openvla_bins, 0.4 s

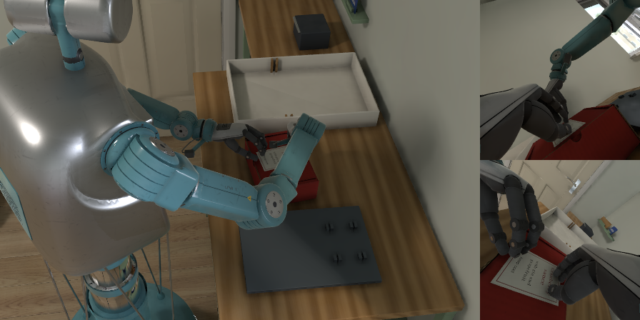R 150 -23 1621, -1 66 75, -1 -75 66, 17, tips 15 31 124, 21 63 125, 4 62 125. L 49 -17 1595, 72 64 27, -67 51 54, 14, tips 15 -32 125, 21 -61 125, 4 -61 125. Base. Camera 2049, 1 -68 -73

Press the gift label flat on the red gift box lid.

128 128 128 128 128 128 0 129 134 126 128 124 127 128 126 127 128 128 128 128 128 128 37 128 128 128 128 128 128 128 128 128 128 128 128
